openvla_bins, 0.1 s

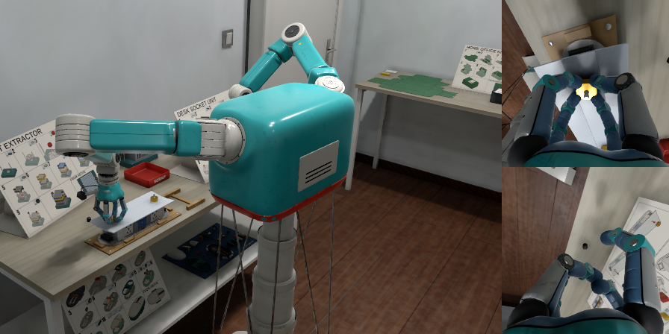R -46 -67 1992, -4 91 42, -48 -38 79, 0, tips 0 18 98, 33 0 123, 0 19 87, -33 0 123. L -429 159 1618, -4 91 41, -100 -7 6, 19, tips 0 16 122, 14 0 121, 0 -16 122, -18 0 122. Base. Camera 912, 4 -91 -41

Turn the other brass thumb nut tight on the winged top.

128 128 128 128 128 128 0 128 128 128 128 128 128 128 128 128 128 128 128 128 129 128 126 169 148 7 128 126 127 126 128 126 128 130 126 130 128 126 128 128 128
